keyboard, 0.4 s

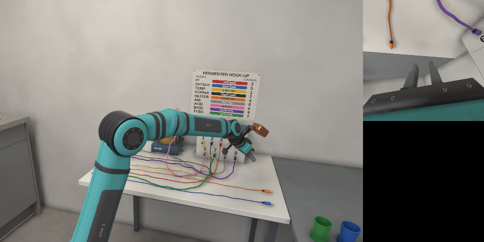R 377 515 1069, 62 75 23, -34 -1 94, 27. Camera 652, 1 30 95, 100 -4 0

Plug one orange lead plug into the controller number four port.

> d32 f24 s52 e16 l4
